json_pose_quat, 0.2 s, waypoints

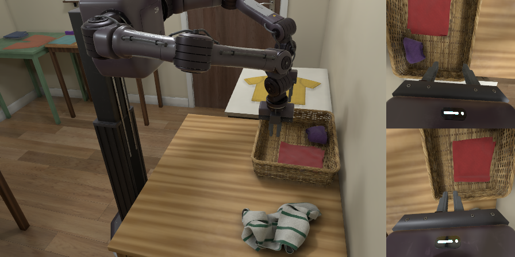R 575 -48 182, 0 16 -99, 100 0 0, 13. L 575 214 182, 0 -16 -99, -100 0 0, 60. Base. Camera 620 -1000 820, -29 79 -54, 95 30 -8
{"right": {"position": [0.575, -0.048, 0.182], "rotation": [0.056, -0.704, -0.706, -0.057], "gripper": 0.013}, "left": {"position": [0.575, 0.214, 0.182], "rotation": [0.056, 0.704, -0.705, 0.059], "gripper": 0.060}, "base": [0.000, 0.000, 0.000]}

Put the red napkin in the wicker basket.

{"right": {"position": [0.574, -0.048, 0.175]}, "left": {"position": [0.576, 0.214, 0.175]}}
